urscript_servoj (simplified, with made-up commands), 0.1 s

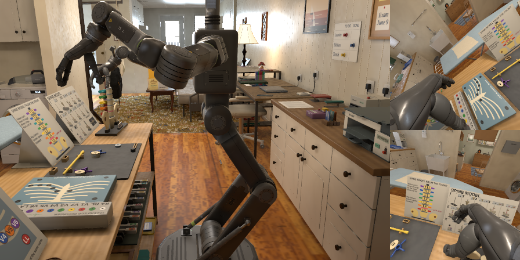R joints 45 53 -27 90 69 -68 34, 535 -323 1066, 5 46 -88, 99 -12 0, 59, tips 15 7 125, 24 82 126, 6 80 125, -10 40 66, -21 39 59. L joints 71 70 -46 114 70 -91 37, 418 347 1170, -1 4 -100, -100 0 1, 96, tips 15 12 123, 21 -106 124, 4 -106 125, -13 -107 122, -28 -104 102. Torso joints 367. Base. Camera 89 1409 1297, -3 -96 -27, -100 4 -2
right: servoj([0.7893, 0.9225, -0.4701, 1.5643, 1.2015, -1.1951, 0.5865])
right: rq_move(99)
right: set_thumb([0.015, 0.007, 0.125])
right: set_index([0.024, 0.082, 0.126])
right: set_middle([0.006, 0.080, 0.125])
right: set_ring([-0.010, 0.040, 0.066])
right: set_little([-0.021, 0.039, 0.059])
left: servoj([1.2415, 1.2135, -0.7974, 1.9951, 1.2273, -1.5857, 0.6392])
left: rq_move(0)
left: set_thumb([0.015, 0.012, 0.123])
left: set_index([0.021, -0.106, 0.124])
left: set_middle([0.004, -0.106, 0.125])
left: set_ring([-0.013, -0.107, 0.122])
left: set_little([-0.028, -0.104, 0.102])
set_torso([0.367])
set_base([0.000, 0.000, 0.0000])

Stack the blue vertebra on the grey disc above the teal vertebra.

right: servoj([0.7057, 0.8644, -0.5162, 1.6557, 1.0714, -1.1258, 0.7119])
right: rq_move(107)
right: set_thumb([0.015, 0.011, 0.125])
right: set_index([0.024, 0.080, 0.126])
right: set_middle([0.006, 0.081, 0.125])
right: set_ring([-0.011, 0.040, 0.066])
right: set_little([-0.021, 0.040, 0.060])
set_base([0.000, 0.000, -0.0004])
